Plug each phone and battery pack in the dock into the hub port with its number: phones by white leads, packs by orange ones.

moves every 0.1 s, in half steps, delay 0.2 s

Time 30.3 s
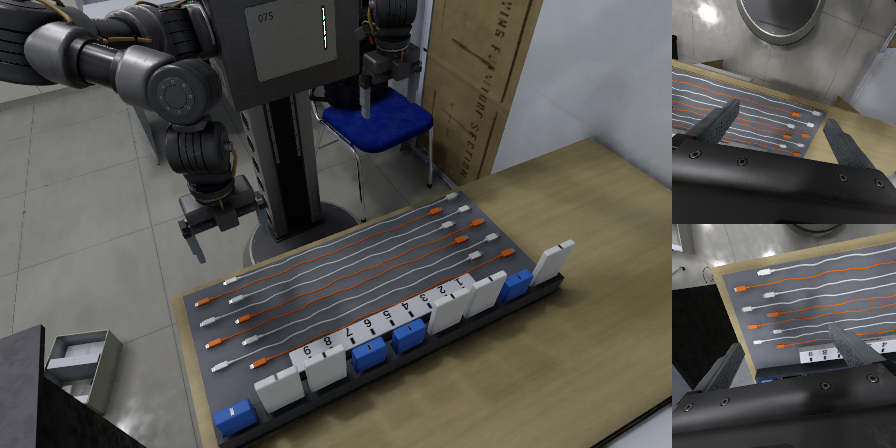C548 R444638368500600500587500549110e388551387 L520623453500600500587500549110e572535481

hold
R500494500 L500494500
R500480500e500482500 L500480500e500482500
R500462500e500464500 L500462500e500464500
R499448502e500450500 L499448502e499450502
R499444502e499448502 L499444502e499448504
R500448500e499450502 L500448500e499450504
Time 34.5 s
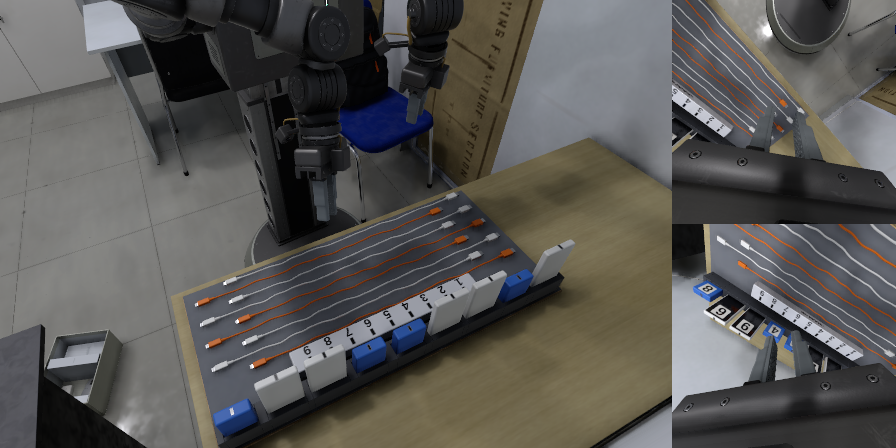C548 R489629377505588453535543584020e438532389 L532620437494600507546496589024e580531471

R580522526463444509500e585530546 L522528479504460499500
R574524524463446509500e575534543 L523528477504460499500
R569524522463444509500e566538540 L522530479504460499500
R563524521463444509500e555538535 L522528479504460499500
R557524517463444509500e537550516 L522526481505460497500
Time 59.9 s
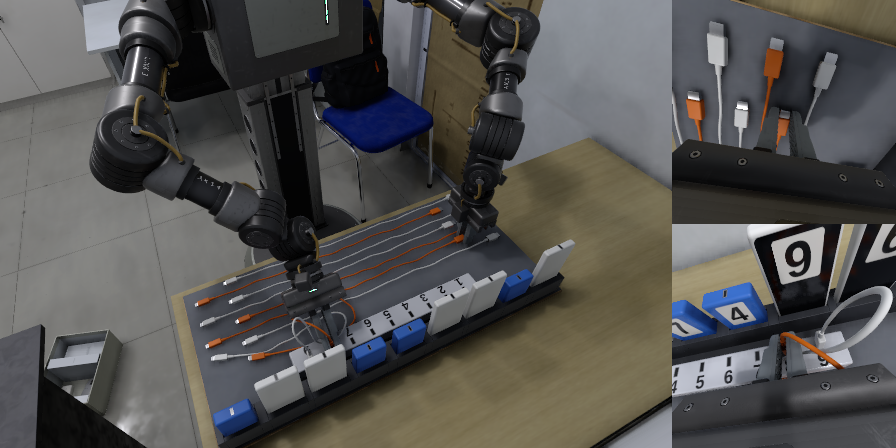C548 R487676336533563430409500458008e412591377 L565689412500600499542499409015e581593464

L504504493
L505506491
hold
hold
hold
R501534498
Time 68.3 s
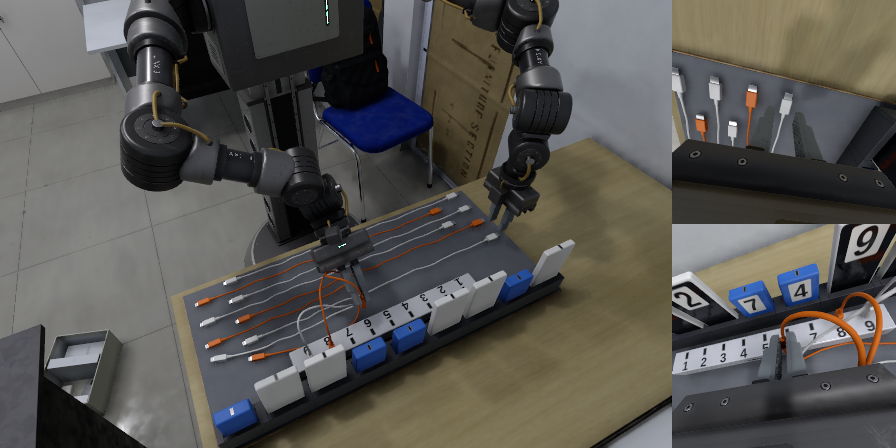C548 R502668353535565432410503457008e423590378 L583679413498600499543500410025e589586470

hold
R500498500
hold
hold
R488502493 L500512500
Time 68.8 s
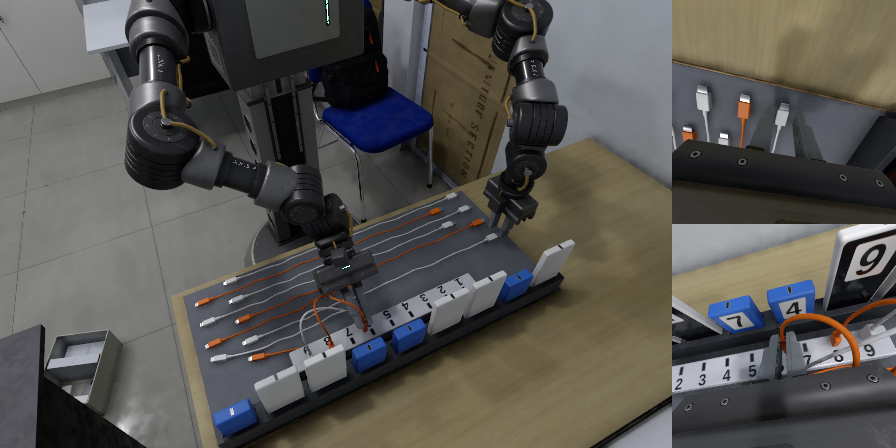C548 R503671345533565431410500457008e425590378 L584683413499600500543500410025e587589468

R473506485 L500522500
R468510481 L499526502
R475512485 L498520499
R488512493 L498514499
R497510497 L500510500502500501475
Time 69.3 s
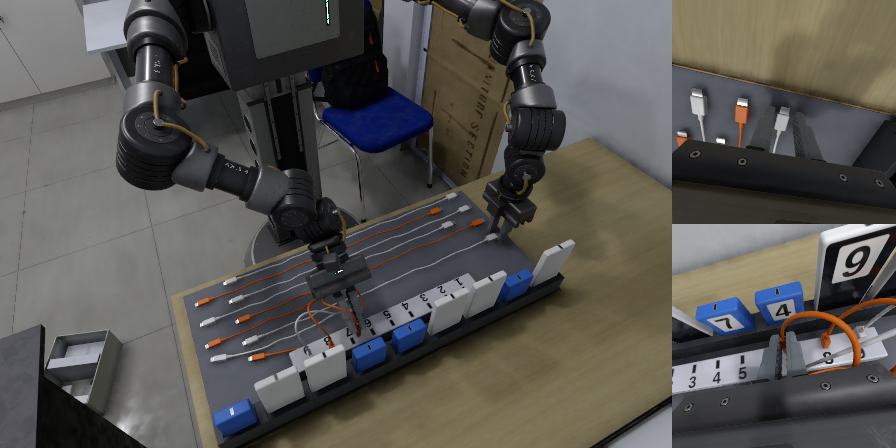C548 R499672342533565431410500457008e421590377 L584687413499600500543500410025e586591468

R500510500
R500512500
R500516500
R499522502
R500530500
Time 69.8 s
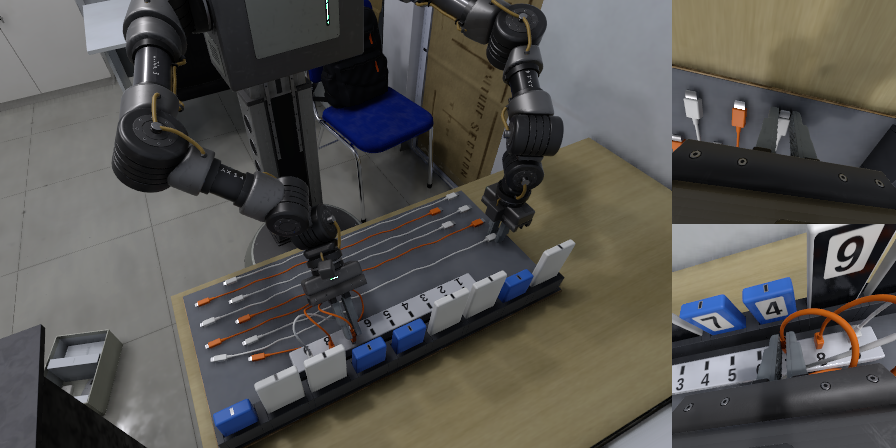C548 R497675341533564431410500457008e420591377 L584689413499600501543501410015e585592467

R500534500
R501530498
hold
hold
hold
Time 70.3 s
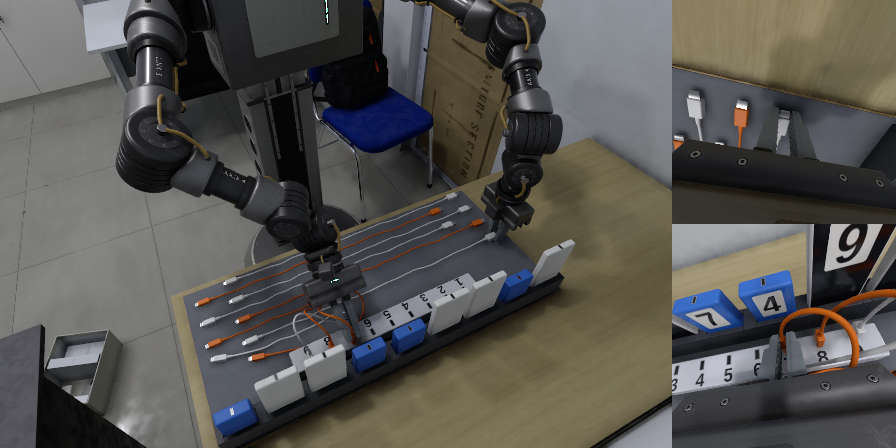C548 R497677341533563430410500457008e421593378 L584688414499600500543501410015e585592467

hold
hold
L502504492
hold
L502506492
hold
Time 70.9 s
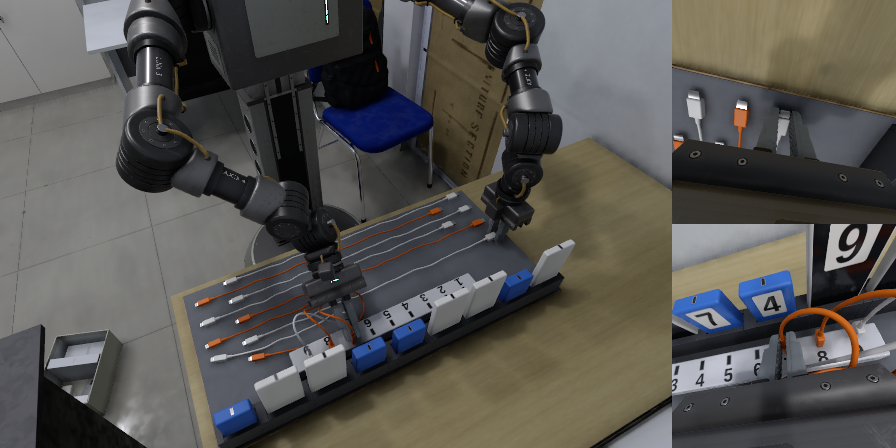C548 R497677341533563430410500457008e421593378 L584689413499600500543501410015e584592467

hold
hold
R500514500e506494500
R500504500505500503512e503488497
R500500500
hold
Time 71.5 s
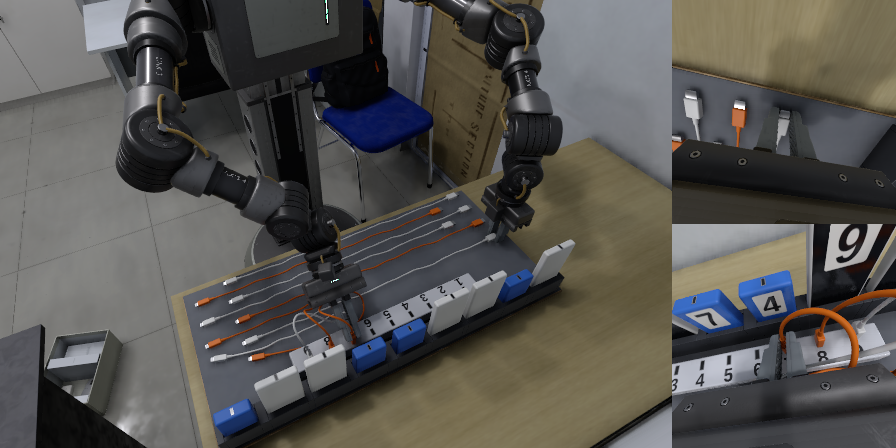C548 R497677341533563430410500457008e421592378 L584689413499600501543501410015e584593466

hold
R499498504
R491486516
R486470536501500498500
R497456559505500489500
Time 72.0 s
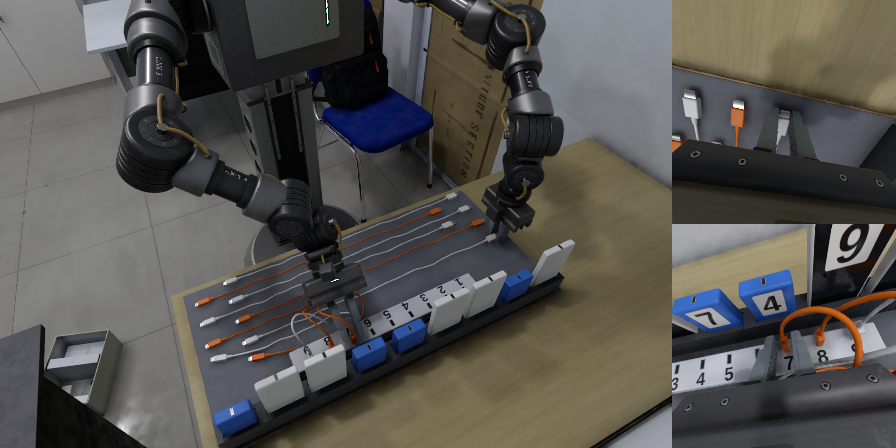C548 R497676342532565431410500457020e422591378 L584689413499600501543501410015e584592466

R514454578510500478500
R540458591514500471500
R559466598515500469500
R575474599514500471500e535524509
R581480598514500473500e550526513 L500498500
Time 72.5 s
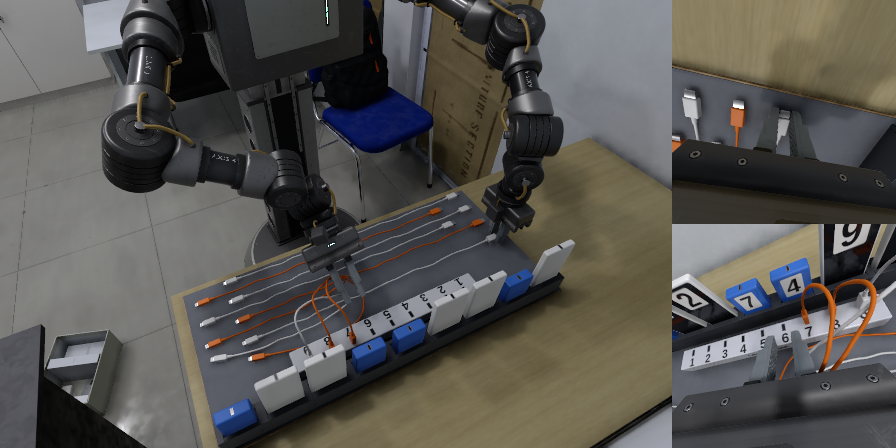C548 R500666359542564436411516458020e416590377 L584689413499600501543501410015e584592466

R583482591513500474500 L498476499497500503500
R585486591513500474500 L494450500495500509500
R586486587511500476500 L487436501491500518500
R588488588511500476500 L481440503486500527500e545470547
R593490587511500476500 L477450502483500533500
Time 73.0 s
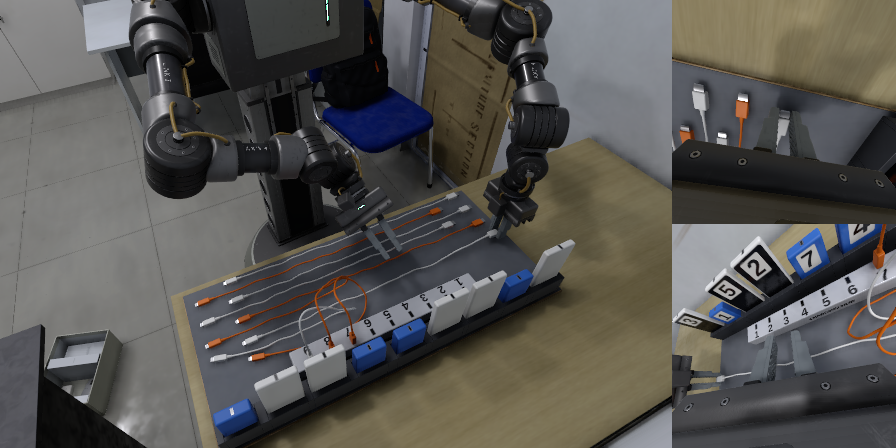C548 R521661382556559442417541461020e428597381 L583683412495600498543501410015e587590468

R595494585513500474500 L473456499482500535500
R596496582513498474500 L469464500484500535500
R596498575514498473500 L469470500484500535500
R596502567515500469500e592474550 L469476498484500535500
R594508560516500465500e590480557 L472482497482498535500
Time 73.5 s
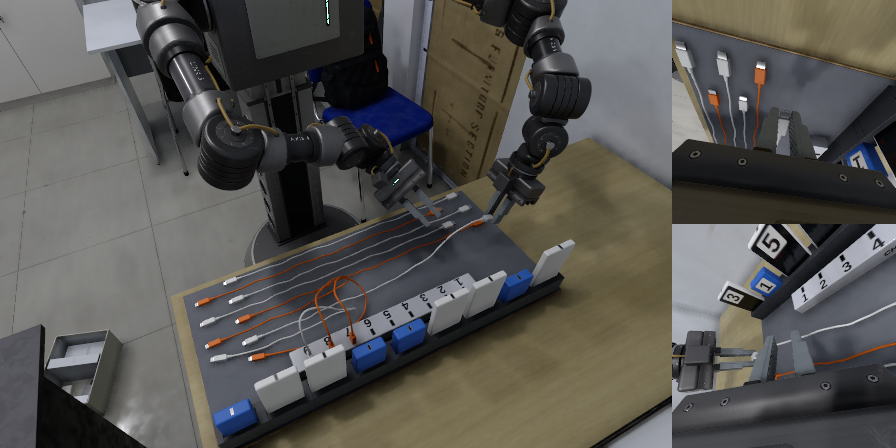C548 R544660403568552448428561466020e447602389 L577672413469594486543500410015e597586480

R577512539515500467500 L476490496486498527500
R556514517514500473500 L483494495490500520500
R539514494509500482500
R531514484 L492498498497500503500
R525512484 L498500499
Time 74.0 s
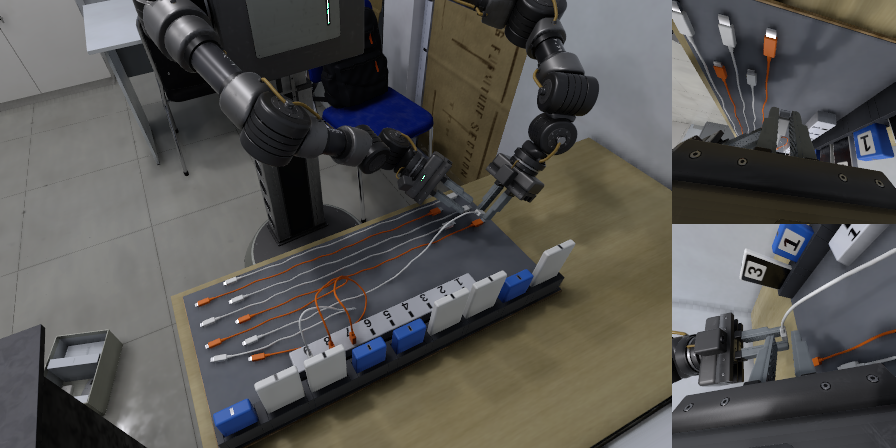C548 R564662413579538453446581475020e465599401 L571668412448582476543501410015e600591488

R519510491
R510506494
R503502497
hold
hold
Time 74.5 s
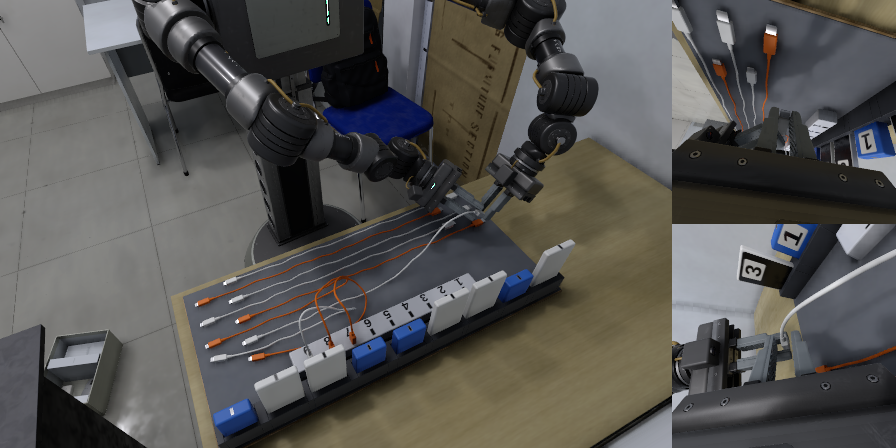C548 R568665410580537453448582476020e467601404 L571668412448582475543500410015e601591488

hold
hold
hold
L497498503
hold
hold
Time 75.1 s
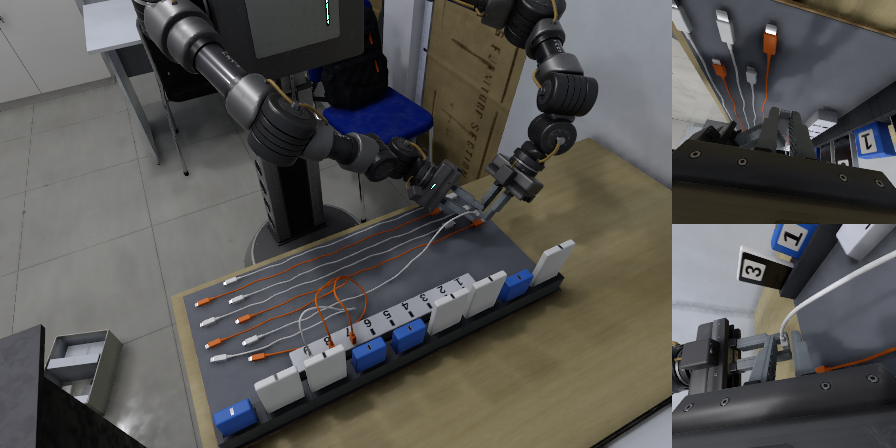C548 R568665410580537453448582476020e467601404 L571668412448582475543500410015e601591488

L499500502
hold
hold
R500500500500500500480
hold
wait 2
